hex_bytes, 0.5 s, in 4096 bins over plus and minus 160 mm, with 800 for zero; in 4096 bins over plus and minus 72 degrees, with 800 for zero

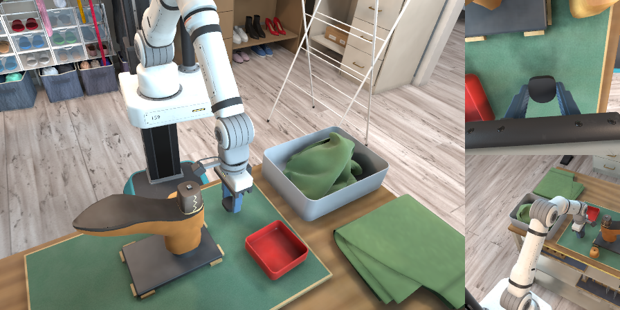R 18 628 559, 0 100 0, -49 0 87, 42. Camera 679, 2 64 76, 100 -3 0

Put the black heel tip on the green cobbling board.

7FC7FC8FA800800800C54
